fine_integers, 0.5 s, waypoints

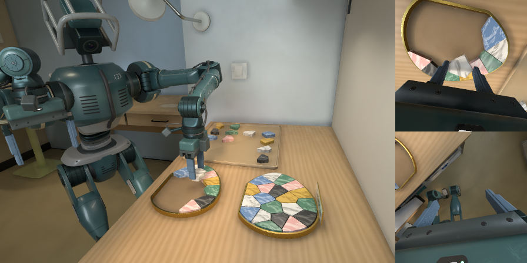R 340 -257 228, 0 0 -100, 0 -100 0, 110. L 489 89 69, -1 1 -100, -37 93 1, 56. Base. Camera 980 -355 444, -68 64 -35, 70 71 -7
34034,-25676,22829,31407,-3,-9,11000,48920,8943,6862,5879,-30806,-161,5600,0,0,0

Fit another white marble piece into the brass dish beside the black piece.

34028,-25627,22875,31407,-4,-11,11000,52282,5014,5128,-1031,-31350,-66,5232,-24,19,2
